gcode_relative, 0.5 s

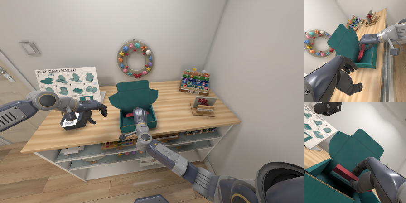R 589 16 904, 74 4 -67, 67 4 74, 8, tips 15 31 124, 24 54 125, 6 54 125, -10 42 56, -22 41 51. L 508 207 995, 4 -4 -100, -66 75 -5, 44, tips 15 -17 124, 21 -76 125, 4 -76 125, -12 -77 122, -28 -79 109. Base. Camera 116 -11 1431, 73 -11 -67, -15 -99 0

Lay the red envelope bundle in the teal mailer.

T1 G91 G1 X-3.1 Y-0.7 Z-11.6 A-0.7 B9.1 C0.0 S16.3
T1 M100 (thumb) -1.5 -19.7 4.6
T1 M100 (index) 2.4 12.6 3.3
T1 M100 (middle) 1.0 13.1 4.1
T2 G91 G1 X0.0 Y0.0 Z0.0 A0.0 B0.0 C0.0 S44.7
